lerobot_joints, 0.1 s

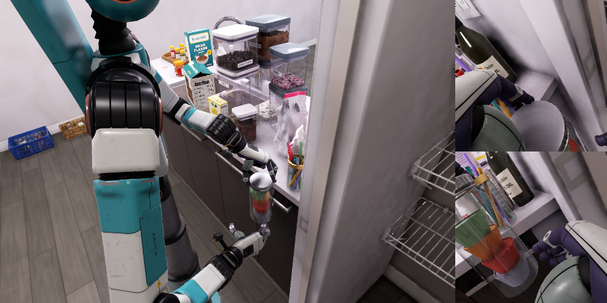R joints -16 36 -49 87 -138 -28 -124, 266 -62 902, 27 91 -31, 96 -28 0, 93, tips 15 -10 122, 21 103 119, 3 105 123, -12 105 119, -29 102 98. L joints 21 33 -66 128 5 -77 63, 333 -8 1041, -3 -16 -99, -97 25 -1, 69, tips 16 -10 123, 24 -95 122, 6 -95 123, -8 -29 64, -17 -31 57. Torso joints 660. Camera 72 -610 1650, 21 78 -59, 94 -32 -9
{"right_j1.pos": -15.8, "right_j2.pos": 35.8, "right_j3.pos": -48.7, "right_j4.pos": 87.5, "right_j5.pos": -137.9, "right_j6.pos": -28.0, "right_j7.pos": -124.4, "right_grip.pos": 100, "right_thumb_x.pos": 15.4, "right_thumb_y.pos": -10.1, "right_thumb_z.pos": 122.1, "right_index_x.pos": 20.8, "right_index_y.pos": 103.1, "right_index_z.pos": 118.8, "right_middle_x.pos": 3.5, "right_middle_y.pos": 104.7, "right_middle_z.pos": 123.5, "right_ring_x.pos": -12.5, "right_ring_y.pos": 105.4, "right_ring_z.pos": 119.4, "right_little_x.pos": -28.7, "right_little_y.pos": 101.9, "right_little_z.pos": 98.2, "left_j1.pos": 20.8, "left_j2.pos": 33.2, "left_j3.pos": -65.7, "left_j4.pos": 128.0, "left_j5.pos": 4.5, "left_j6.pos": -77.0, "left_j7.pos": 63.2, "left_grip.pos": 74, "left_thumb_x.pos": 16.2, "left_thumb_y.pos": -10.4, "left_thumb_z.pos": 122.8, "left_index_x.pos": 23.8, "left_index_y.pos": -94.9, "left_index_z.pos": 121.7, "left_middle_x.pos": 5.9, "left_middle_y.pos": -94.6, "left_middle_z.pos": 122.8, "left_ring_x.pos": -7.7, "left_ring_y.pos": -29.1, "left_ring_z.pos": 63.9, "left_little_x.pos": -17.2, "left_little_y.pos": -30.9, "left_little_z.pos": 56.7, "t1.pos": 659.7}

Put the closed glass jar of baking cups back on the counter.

{"right_j1.pos": -15.8, "right_j2.pos": 35.7, "right_j3.pos": -48.6, "right_j4.pos": 87.6, "right_j5.pos": -137.9, "right_j6.pos": -27.9, "right_j7.pos": -124.5, "right_grip.pos": 100, "right_thumb_x.pos": 15.3, "right_thumb_y.pos": -9.8, "right_thumb_z.pos": 122.1, "right_index_x.pos": 20.8, "right_index_y.pos": 103.1, "right_index_z.pos": 118.8, "right_middle_x.pos": 3.6, "right_middle_y.pos": 104.9, "right_middle_z.pos": 123.4, "right_ring_x.pos": -13.0, "right_ring_y.pos": 105.4, "right_ring_z.pos": 119.1, "right_little_x.pos": -28.8, "right_little_y.pos": 101.9, "right_little_z.pos": 97.9, "left_j1.pos": 27.5, "left_j2.pos": 29.1, "left_j3.pos": -63.7, "left_j4.pos": 128.1, "left_j5.pos": 10.7, "left_j6.pos": -83.6, "left_j7.pos": 61.7, "left_grip.pos": 58, "left_thumb_x.pos": 18.2, "left_thumb_y.pos": -53.4, "left_thumb_z.pos": 108.8, "left_index_x.pos": 21.8, "left_index_y.pos": -79.9, "left_index_z.pos": 123.7, "left_middle_x.pos": 6.1, "left_middle_y.pos": -67.1, "left_middle_z.pos": 119.2, "left_ring_x.pos": -8.0, "left_ring_y.pos": -29.4, "left_ring_z.pos": 62.3, "left_little_x.pos": -16.6, "left_little_y.pos": -30.8, "left_little_z.pos": 57.4, "t1.pos": 659.1}
